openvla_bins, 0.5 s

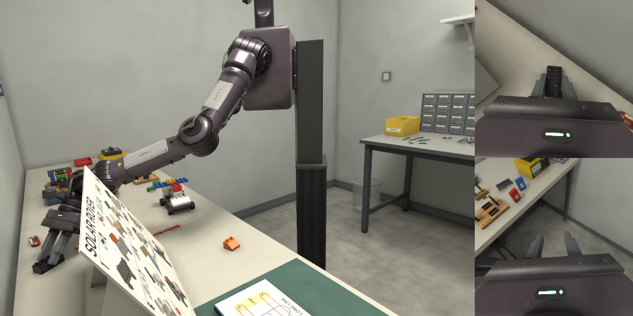R -169 -144 1665, -70 62 35, 25 -25 94, 42. L -483 257 765, -22 88 -43, -92 -4 38, 30. Base. Camera 1233, -6 -97 -25

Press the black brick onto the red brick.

128 128 128 128 128 128 96 134 77 156 129 146 132 0 128 128 128
